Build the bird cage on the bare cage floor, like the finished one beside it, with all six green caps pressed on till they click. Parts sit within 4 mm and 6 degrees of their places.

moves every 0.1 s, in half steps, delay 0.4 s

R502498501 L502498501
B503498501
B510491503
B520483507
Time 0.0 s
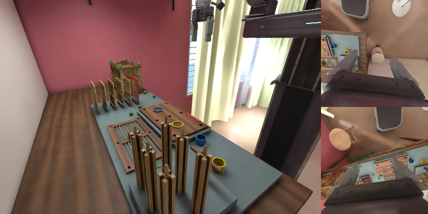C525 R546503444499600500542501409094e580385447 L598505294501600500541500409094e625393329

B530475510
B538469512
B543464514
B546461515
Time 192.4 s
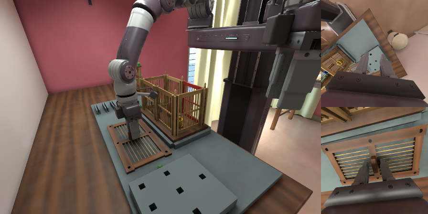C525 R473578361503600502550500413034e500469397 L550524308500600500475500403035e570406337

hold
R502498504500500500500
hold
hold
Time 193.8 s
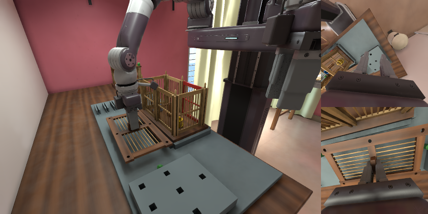C525 R474570362502600501549500413014e501457398 L550524308500600500475500403035e570406337

R516398515
R523402523
R535414533501498498500
R554444548
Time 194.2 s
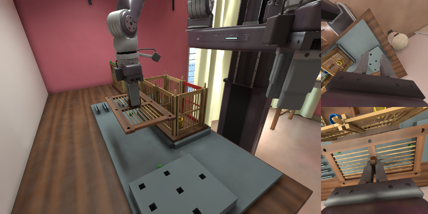C525 R477545364502600501549500413014e504436401 L550524308500600500475500403035e570406337

R570474560
R577494567500498500500
R579506568
R574510564e527472514 Le502500501
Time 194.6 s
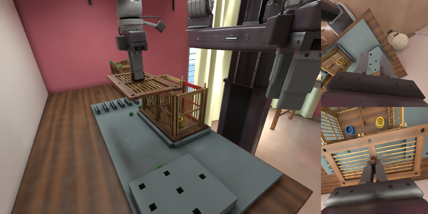C525 R482525368502600501550500413014e510419408 L550524308500600500475500403035e570406337

R564510558
R545512540501498498500
R524514521
R508512509
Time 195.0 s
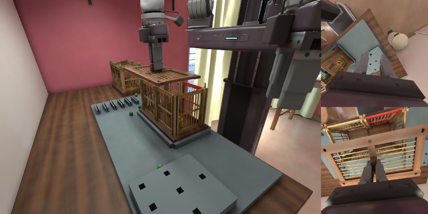C525 R498523382502600501551500414014e519409415 L551524308500600500475500403035e570406337

R502508504
hold
R500500503
hold
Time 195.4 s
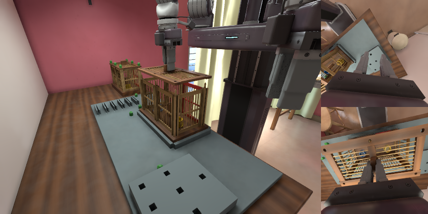C525 R507525390502600501551500414014e522406416 L551524308500600500475500403035e570406337

hold
hold
R500500503
R501504506
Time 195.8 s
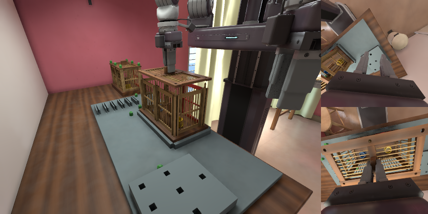C525 R508527390503600501551500414014e522407416 L550524308500600500475500403035e570406337

R501510506
R502514504
R500518503
R500520503
R500518503
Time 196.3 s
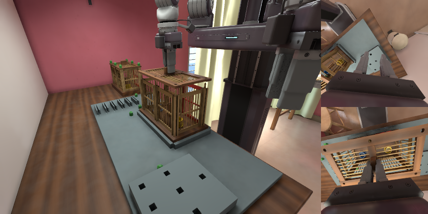C525 R507528390503600501552500414014e521407415 L550524308500600500475500403035e570406337

R500516503
R500510503
hold
hold
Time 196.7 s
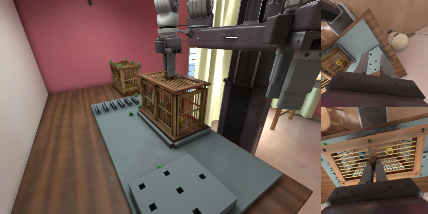C525 R507532390503600502552500414014e520410413 L550524308500600500475500403035e570406337

R502500504500500500521
hold
R502500501
hold
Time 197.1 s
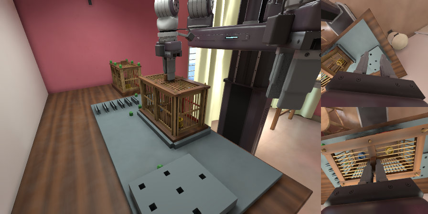C525 R507534390503600502552500414014e519412412 L551524308500600500475500403035e570406337

R500490503
R500474503
R495462506
R486460514
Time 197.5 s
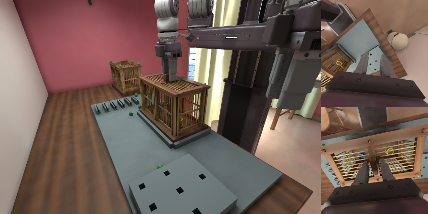C525 R507535390503600502552500414035e519412412 L550524308500600500475500403035e570406337

R468470534501500498500
R445484556502500497500
R428498571504500495500
R423504577505500494500
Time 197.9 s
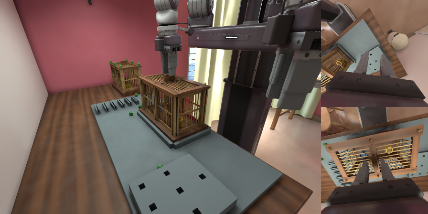C525 R507529391503600501552500414035e520409414 L551524308500600500475500403035e570406337

R422506579504500495500
R422510579505500497500
R427526572505500497500
R435550566505500497500
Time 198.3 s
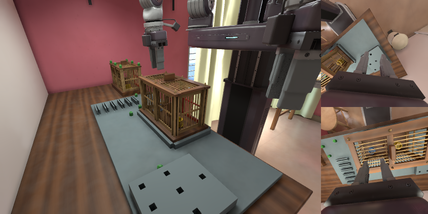C525 R494526403506600503551500414035e514406423 L550524308500600500475500403035e570406337

R449572554504500498500
R467592535503500500500
R480604522
R485608516502500501500
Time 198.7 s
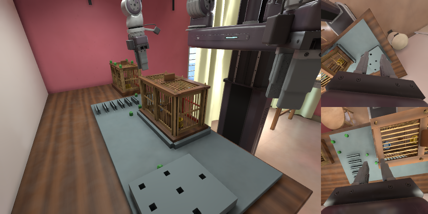C525 R477531419510599506551500414035e501410431 L551524308500600500475500403035e570406337

R490606513
R493600509
R497586508
R501560506
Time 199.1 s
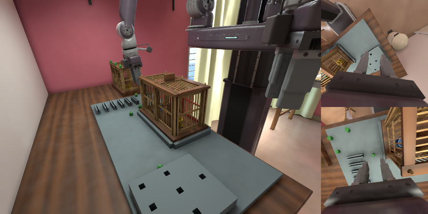C525 R470551426512599508551500414035e487427432 L550524308500600500475500403035e570406337

R502536501
R503520500
hold
R502502501
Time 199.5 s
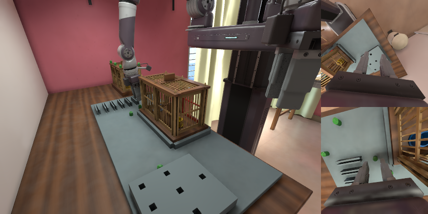C525 R468571428512599508551501414035e480446431 L550524308500600500475500403035e570406337

hold
hold
hold
hold
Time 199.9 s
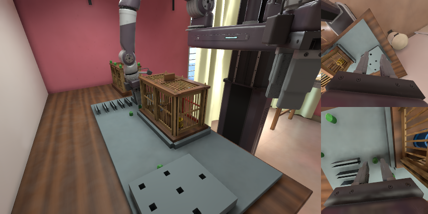C525 R468575428512599508551501414035e479451431 L550524308500600500475500403035e570406337

R503510500498498499500
R504522501
R504524501
R503520502
R503516502500500500500
R503508502
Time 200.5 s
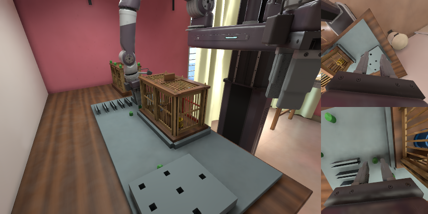C525 R468576428512599508552500414035e479452431 L550524308500600500475500403035e570406337

hold
Re492500497 Le500502500
R502498501500500500466
hold
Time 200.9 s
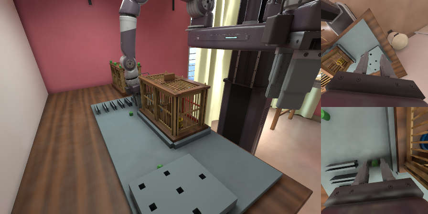C525 R469581428512599508552500415035e479457431 L550524308500600500475500403035e570406337

hold
hold
hold
hold
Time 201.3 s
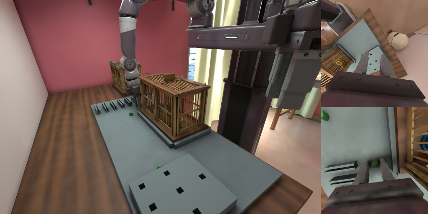C525 R469582428512599508552500415021e478457430 L550524308500600500475500403035e570406337

R502484501
R502466501
R504438501
R503414500
R507402495
R510396490
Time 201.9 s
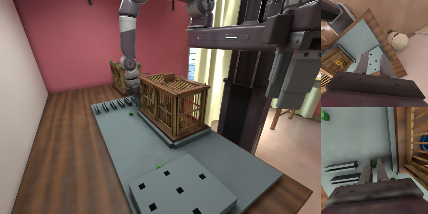C525 R469580428512599508552500415017e478456430 L550524308500600500475500403035e570406337

R511394486
R511396483
R513398480
R517402472
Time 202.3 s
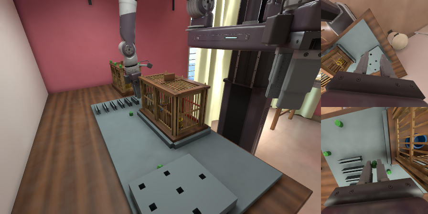C525 R469566427512599507552500415017e481440431 L550524308500600500475500403035e570406337

R528418456
R538434436
R545462421
R550486412
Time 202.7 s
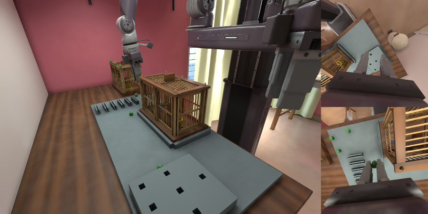C525 R471541423511599507552501415017e491420432 L550524308500600500475500403035e570406337

R552498409
R551502410
R549504416
R544504422
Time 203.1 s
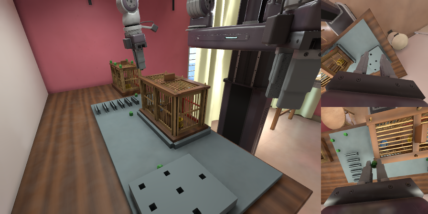C525 R479527410512599508552501415017e502411427 L550524308500600500475500403035e570406337

R531508448
R517514472
R506514492
R502508501
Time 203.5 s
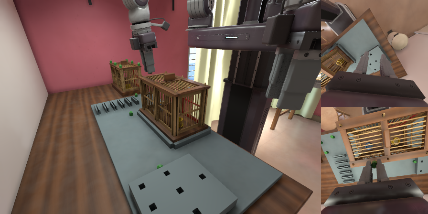C525 R488527393512599508552501415017e509413416 L550524308500600500475500403035e570406337

hold
R502500501
R502500501
hold
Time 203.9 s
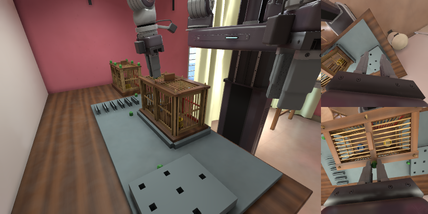C525 R494529383512599508552500415017e511416411 L551524308500600500475500403035e570406337

hold
hold
R500500503
R500504503501500498500
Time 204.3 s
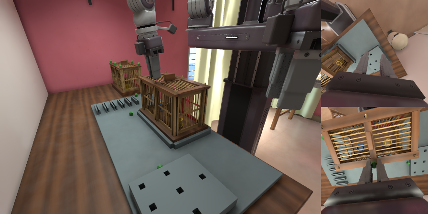C525 R494530383512599507552500415017e511416410 L551524308500600500475500403035e570406337

R500508503
R500510503
R500512503
R502512504
hold
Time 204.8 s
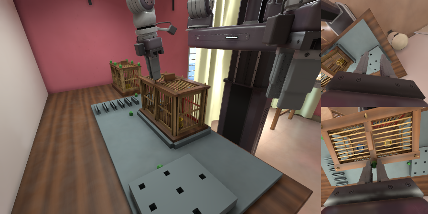C525 R494531383513599508552500415017e511417410 L551524308500600500475500403035e570406337

hold
hold
R500498503500500500510
R500498503500500500509
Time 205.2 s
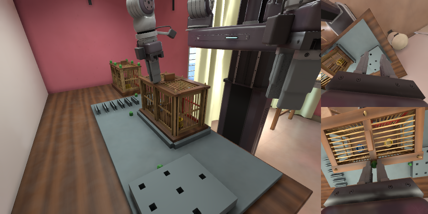C525 R494534383513599508552500415017e510419409 L550524308500600500475500403035e570406337

hold
hold
R500498503499500502500
R500492503498500503500
R502484501495500506500
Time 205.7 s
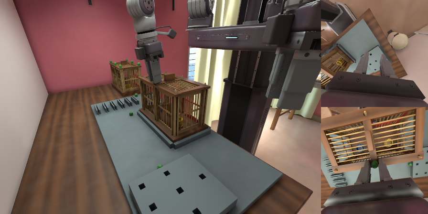C525 R494534383513599508552500415026e510419409 L550524308500600500475500403035e570406337

R503482502493500512500
R500484503490502515500
R500486503490500515500
R502490501493500512500
hold
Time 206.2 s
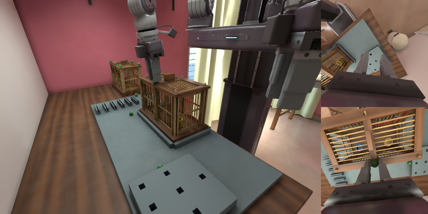C525 R494532383511599506552500415026e511417410 L550524308500600500475500403035e570406337

hold
hold
R500498503500500500474
hold
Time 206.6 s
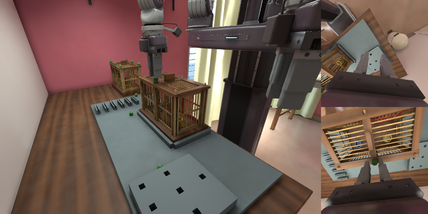C525 R494530382500600500552500414026e515413412 L551524308500600500475500403035e570406337

hold
hold
R500500503
R500506503
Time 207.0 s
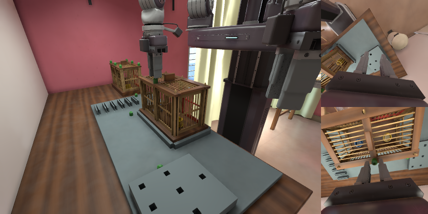C525 R494530382500600500551500414016e515412412 L550524308500600500475500403035e570406337

R500506503
hold
hold
R502506504
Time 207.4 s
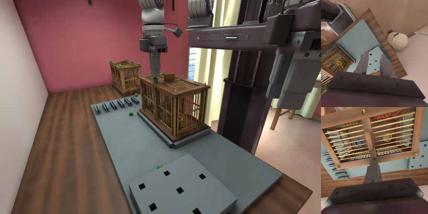C525 R494530382499600500551500414000e515412412 L551524308500600500475500403035e570406337

R502510504
R501514506
R501518506
R502518504
hold
R501518506
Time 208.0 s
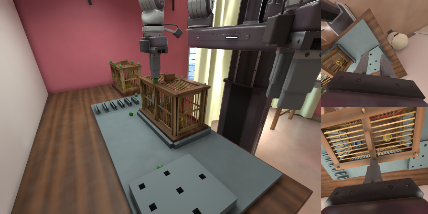C525 R494530382499600499551500414000e515413412 L551524308500600500475500403035e570406337

hold
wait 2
R501504506
R501488508
R496480518
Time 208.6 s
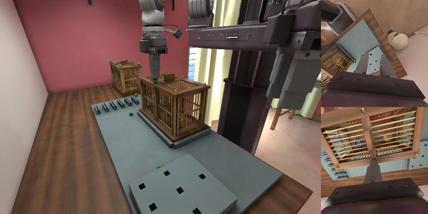C525 R494531382499600499551500414000e515413412 L551524308500600500475500403035e570406337

R488478534500500500534
R477486561501500498500
R467496586502500497500
R460502599504500495500
R458504602504500495500
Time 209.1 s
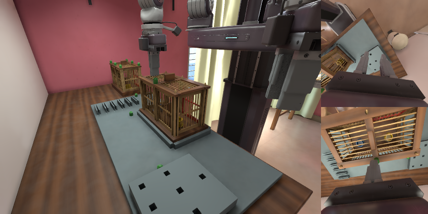C525 R493529384500600500551500414000e515411414 L550524308500600500475500403035e570406337

R459510603504500495500
R462516600
R463528595504500498500
R464542594505500497500
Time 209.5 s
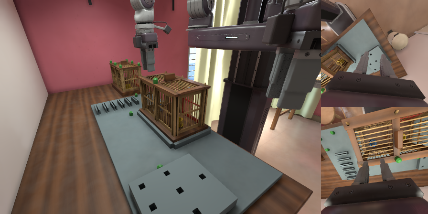C525 R485528403503600501552500414034e509409423 L550524308500600500475500403035e570406337

R465554589505500497500
R464562584504500498500
R467564581504500498500
R468564582504500498500
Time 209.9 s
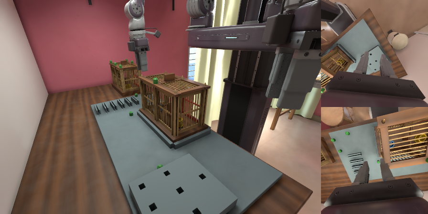C525 R476533424506600503552500414034e500410434 L551524308500600500475500403035e570406337

R468564582504500498500
R467566581
R467566581503500500500
R468566579502500497500
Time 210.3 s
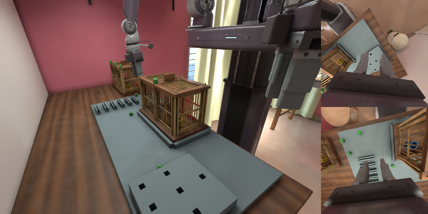C525 R469546442509599505551500414034e487422443 L550524308500600500475500403035e570406337

R469562575
R471558569503498500500
R481546546
R491536524504500501500
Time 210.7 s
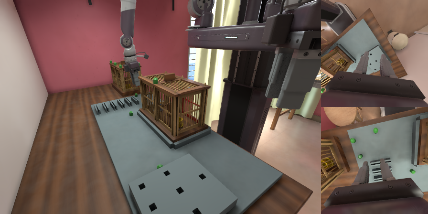C525 R461561460511599506551500414034e478436456 L550524308500600500475500403035e570406337

R497522508
R499510502
R502504501
hold
